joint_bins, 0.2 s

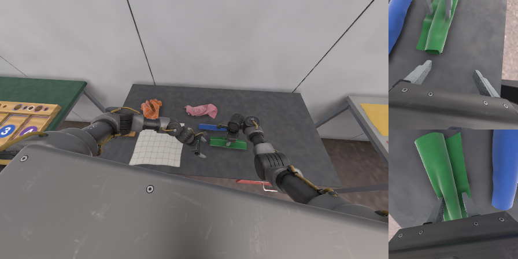R joints 33 -1 -17 47 -57 -79 -26, 522 -130 826, -8 -1 -100, 99 11 -9, 42. L joints 48 22 -98 83 -28 -14 49, 431 16 844, 8 -56 -82, -99 -15 0, 100. Torso joints 944. Base. Head 12 60. Camera 115 14 1622, 49 10 -87, 21 -98 0

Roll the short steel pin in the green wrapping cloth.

112 140 109 166 139 140 136 97 128 128 128 128 128 128 128 231 128 128 128 128 128 128
